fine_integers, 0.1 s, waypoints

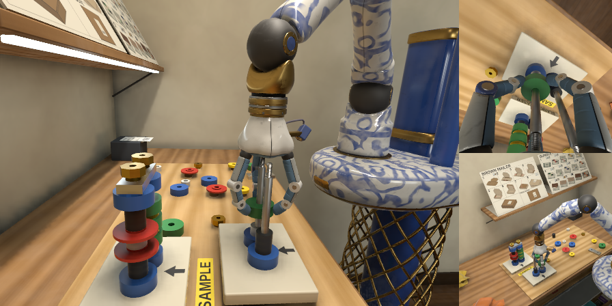R 507 220 106, 0 0 -100, 28 96 0, 42, tips 0 -28 146, 25 14 146, -27 15 146. Base. Camera 713 600 300, -35 -91 -25, -94 35 4
50672,22016,10627,4403,31098,-14,4205,0,-2772,14582,2470,1366,14597,-2704,1539,14599,0,0,0

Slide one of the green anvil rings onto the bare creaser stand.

50698,22010,10752,4529,31070,-73,4558,0,-3000,14612,2585,1427,14609,-2830,1603,14608,11,-61,0
